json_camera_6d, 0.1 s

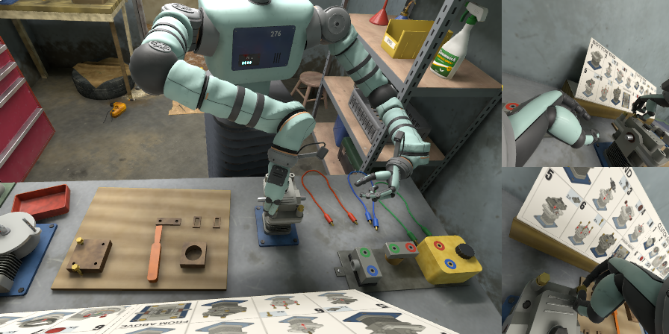R 52 98 631, -5 69 72, -39 65 -65, 2, tips 15 28 90, 15 49 92, 6 37 56. L 282 57 693, -98 20 9, -9 -72 69, 12, tips 13 -22 104, 13 -56 105, 5 -37 62. Base. Camera 678, 6 -69 -72
{"right": {"position": [0.052, 0.098, 0.631], "rotation": [0.919, 0.316, -0.234, -0.390, 0.652, -0.650], "gripper": 0.002, "thumb": [0.015, 0.028, 0.090], "index": [0.015, 0.049, 0.092], "middle": [0.006, 0.037, 0.056]}, "left": {"position": [0.282, 0.057, 0.693], "rotation": [-0.197, -0.662, -0.723, -0.086, -0.723, 0.686], "gripper": 0.012, "thumb": [0.013, -0.022, 0.104], "index": [0.013, -0.056, 0.105], "middle": [0.005, -0.037, 0.062]}, "base": [0.000, 0.000, 0.000]}

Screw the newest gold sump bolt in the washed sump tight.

{"right": {"position": [0.054, 0.098, 0.631], "rotation": [0.874, 0.386, -0.295, -0.482, 0.611, -0.628], "gripper": 0.005, "thumb": [0.015, 0.027, 0.090], "index": [0.015, 0.052, 0.092], "middle": [0.006, 0.037, 0.057]}, "left": {"position": [0.282, 0.057, 0.693], "rotation": [-0.198, -0.662, -0.723, -0.086, -0.723, 0.686], "gripper": 0.012, "thumb": [0.013, -0.022, 0.104], "index": [0.012, -0.056, 0.105], "middle": [0.005, -0.037, 0.063]}, "base": [0.000, 0.000, 0.000]}
